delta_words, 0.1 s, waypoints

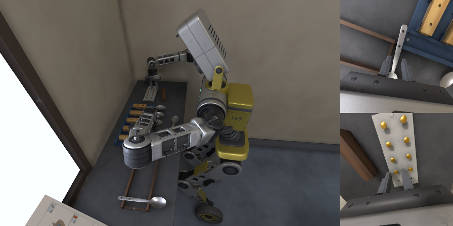R -145 750 1161, 0 100 0, -99 0 13, 27. L -140 744 603, -15 99 0, 0 0 100, 28. Base. Camera 792, -2 66 75, 100 3 0

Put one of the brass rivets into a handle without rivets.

R down 7 away 1 tipaway 0 L right 0 tipright 1 B500500500
